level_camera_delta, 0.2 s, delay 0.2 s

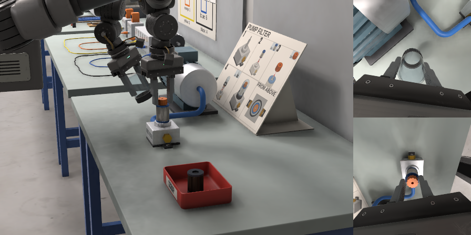R -43 470 1591, 0 100 0, -89 0 -46, 35. L -126 504 1843, 44 90 -1, -53 25 -81, 57. Base. Camera 596, 0 31 95, 100 1 0

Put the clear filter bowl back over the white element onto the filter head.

R501500500500396500500 L500500500500500500490 B500500500
